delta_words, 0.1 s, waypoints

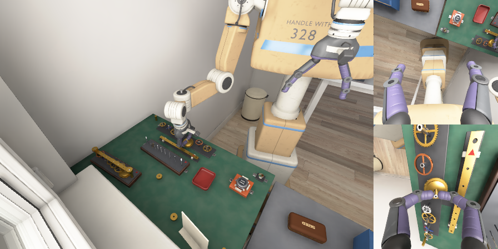R -11 593 586, 17 95 26, -59 31 -74, 6, tips 0 -12 130, 0 11 131. L 364 257 449, 0 100 0, -95 0 31, 126, tips 0 75 146, 0 -74 147. Base. Camera 1448, -2 64 77, 100 2 0

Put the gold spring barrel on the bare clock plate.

R left 1 away 1 tipaway 0 close 5t500501500i500496500 L right 0 tipaway 0 B500500500
